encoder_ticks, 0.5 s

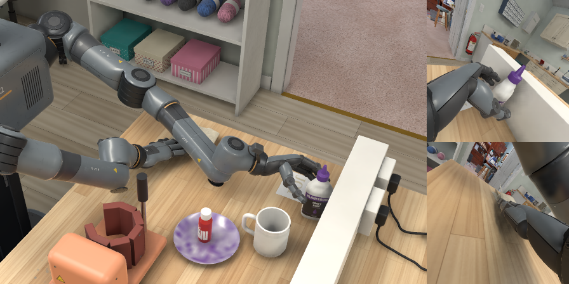R joints 104 43 -121 105 -36 -8 142, 488 117 825, 13 25 -96, 42 86 28, 28, tips 57 103 74, 33 143 97, 6 153 102, -22 146 95. L joints 76 13 -67 25 5 -48 162, 906 127 948, 87 -26 -41, -29 -96 0, 72, tips 17 -3 124, 28 -91 125, 6 -91 124, -17 -91 121. Torso joints 533. Camera 1081 -908 1982, -30 69 -66, 90 44 5
3230,2541,675,3244,1643,1958,3667,28,57,103,74,33,143,97,6,153,102,-22,146,95,2915,2191,1284,2332,2100,1506,3889,72,17,-3,124,28,-91,125,6,-91,124,-17,-91,121,533

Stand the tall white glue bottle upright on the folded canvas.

3236,2534,668,3239,1651,1967,3670,25,57,103,74,33,142,98,6,148,108,-22,146,95,3001,2154,828,2239,2505,1580,3971,72,17,-3,124,28,-90,125,6,-92,124,-17,-91,121,533
